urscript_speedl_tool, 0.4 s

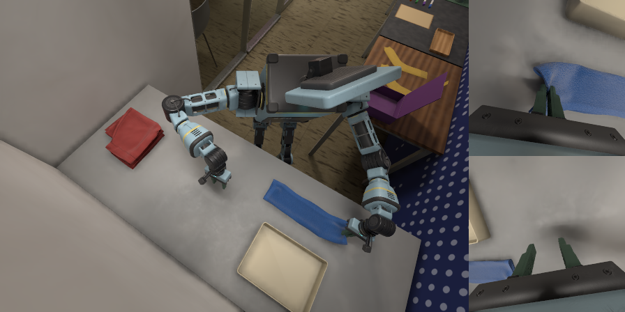R -35 971 310, 5 98 -19, -85 14 52, 46. L 572 1056 94, -20 98 -7, -83 -13 54, 5. Base. Camera 1907, 3 90 43, 100 -4 0

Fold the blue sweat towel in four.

speedl(in_tool([0.000, 0.000, 0.000, 0.00, 0.00, 0.00]), a=5) # right
rq_move(149) # right
speedl(in_tool([0.001, 0.003, -0.014, 0.00, 0.00, 0.00]), a=5) # left
rq_move(244) # left
set_base([0.000, 0.000, 0.000])
